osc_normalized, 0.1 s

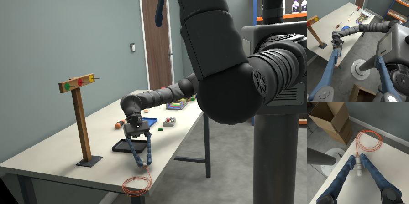R 490 107 34, -28 54 -79, 87 49 2, 17. L 294 247 549, 10 -75 -66, -98 -20 8, 124. Camera 236 966 513, 22 -94 -26, -98 -20 -9

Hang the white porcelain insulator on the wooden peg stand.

[0.002, -0.001, 0.044, 0.007, -0.079, 0.039, 0.99, 0.000, 0.000, 0.000, 0.000, 0.000, 0.000, -1.00]
